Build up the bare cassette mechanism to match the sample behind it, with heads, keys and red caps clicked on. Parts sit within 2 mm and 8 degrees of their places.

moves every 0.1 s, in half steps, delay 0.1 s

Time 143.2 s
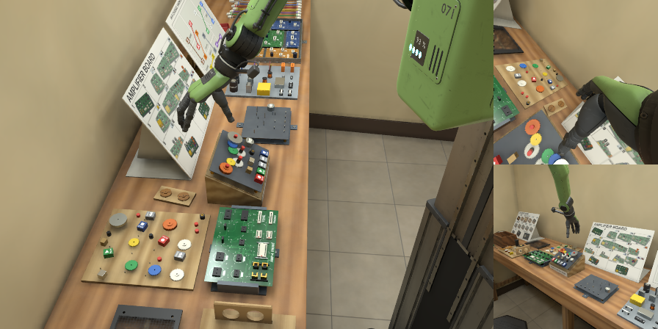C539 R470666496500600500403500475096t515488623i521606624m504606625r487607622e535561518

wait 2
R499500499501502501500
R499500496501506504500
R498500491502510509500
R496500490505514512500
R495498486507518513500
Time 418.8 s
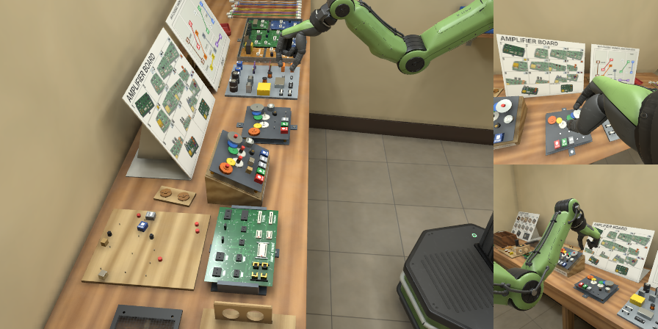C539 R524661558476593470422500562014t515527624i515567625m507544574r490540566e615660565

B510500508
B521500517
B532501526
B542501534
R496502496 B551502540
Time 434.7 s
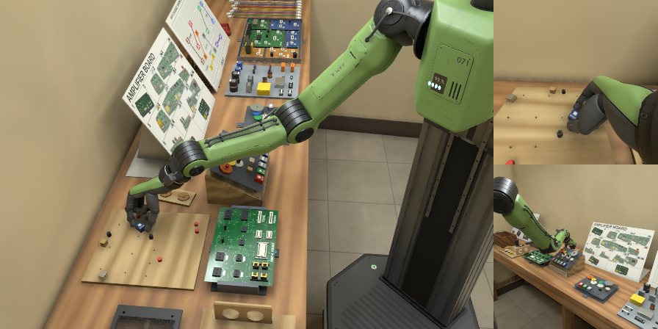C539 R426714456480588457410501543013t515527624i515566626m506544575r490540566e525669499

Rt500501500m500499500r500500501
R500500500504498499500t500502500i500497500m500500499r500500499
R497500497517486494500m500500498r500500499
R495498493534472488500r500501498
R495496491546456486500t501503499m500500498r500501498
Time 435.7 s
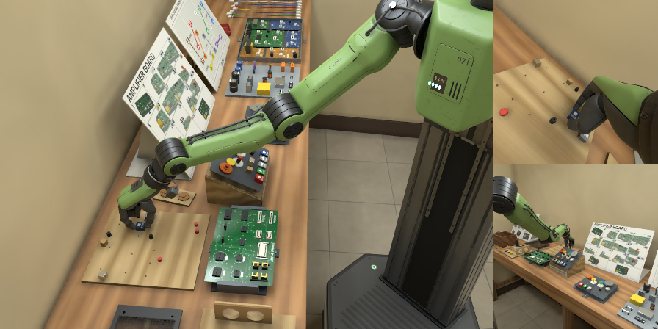C539 R425713455499600503401500486010t515529624i515564625m507544571r490541563e517659489

R504502494538442512500
R504502494530452513500i500498500
R503502497518470508500t500501500i500499500
R504502499508488504500t500499500i500501500
Rt500497500i500502500
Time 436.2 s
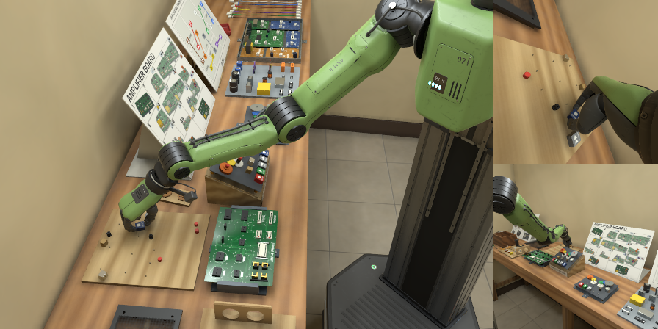C539 R426713455485595526414500449011t515529624i515565626m507544571r490541563e518660488

Rt500496500i500503500
R499500498t500498500
Ri500503500m500500501r500500501
hold
hold
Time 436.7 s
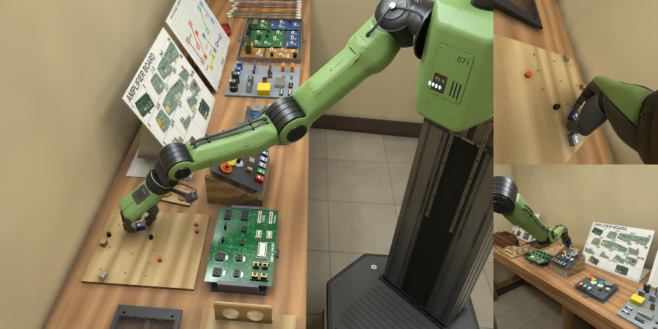C539 R426714455485595526414500448015t515526624i515568625m507544571r490541563e519661488

R500498500
R500496500
R498488501496508499500m500500501r500500501
R499482503492514496500i500499500m500500503r500499503
R498480507487522494500t500502500i500497499m500500501r500499501
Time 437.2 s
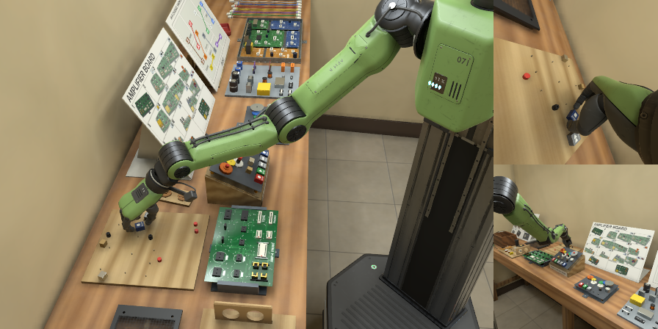C539 R426712455487596524412500453016t515526624i515569626m507544573r490541565e518660488

R500484511485526493500t500499501i500499500m500500502r500500501
R499490509485528493500t500501500i500497499m500500499r500500499
R498496505485526495500t500499500i500501500m500500501r500500501
R499498503490516497500
R501500502
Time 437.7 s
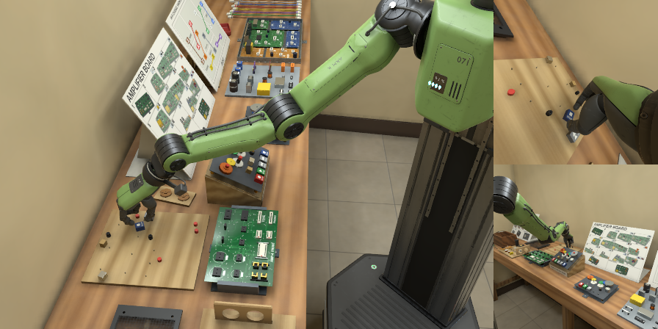C539 R426710456496599514404500472015t515526624i515567625m507544574r490540566e517659489

hold
R500500500500500500500
R500502500
R497508499
R497516499500498500500
R497516497
R497514499
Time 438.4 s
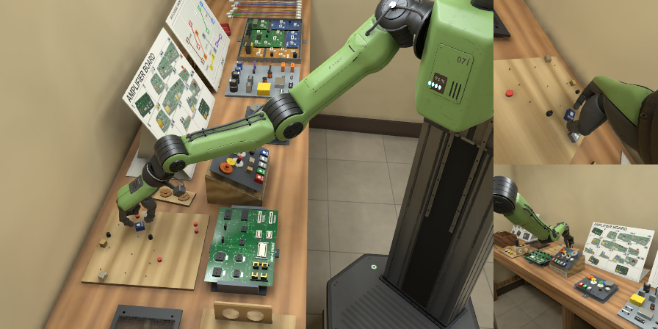C539 R425711456496599513404500472015t515525624i515568625m507544574r490540566e517659488

R497508499
R500506500
hold
hold
Rt500503500i500498500
